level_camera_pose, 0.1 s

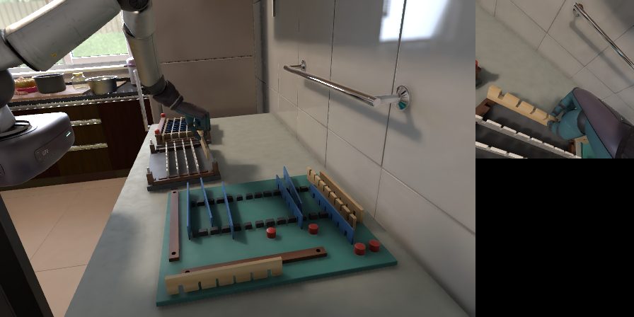R -145 332 973, 9 100 1, 99 -9 12, 0, tips 15 37 124, 17 55 126, 7 44 69, -10 40 62, -20 38 57. Base. Camera 437, -3 40 92, 100 6 0
R464583493509600501599491512000t500500500i500500500m500500500r500500500l500500500 B500500500

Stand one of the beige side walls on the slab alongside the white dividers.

R464585493510600499599490512000t501510497i501490497l501500500
